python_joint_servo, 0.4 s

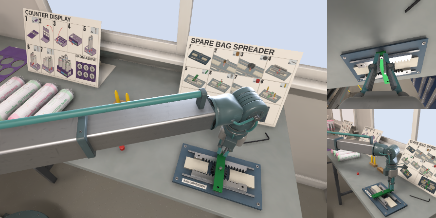R joints 60 90 253 252 0 -90 130, 533 -836 59, 0 0 -100, -17 -99 0, 8. Torso joints 591. Base. Camera 178 -721 617, 64 18 -75, 29 -96 2
arm.servo_j([1.047, 1.576, 0.253, 0.252, 0.001, -1.572, 2.267])
arm.gripper.move(0.008)
torso.move(0.591)
base.move(0.000, 0.000, 0.000)

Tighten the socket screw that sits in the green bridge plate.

arm.gripper.move(0.023)
